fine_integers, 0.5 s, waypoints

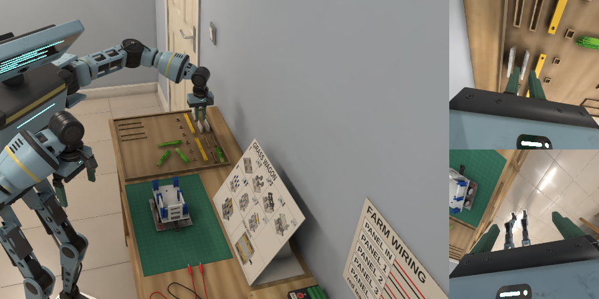R 458 -196 330, 0 0 -100, 0 -100 0, 110. L 401 668 71, 0 0 -100, -74 -67 0, 20. Base. Camera 1216 -944 1220, -32 74 -59, 91 42 5
45831,-19556,33019,-31394,17,-30,11000,40124,66846,7110,-28716,12715,19,1972,0,0,0

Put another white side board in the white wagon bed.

45832,-19565,33037,-31396,15,-28,11000,40090,66779,3951,-28717,12719,26,1972,-1,1,0
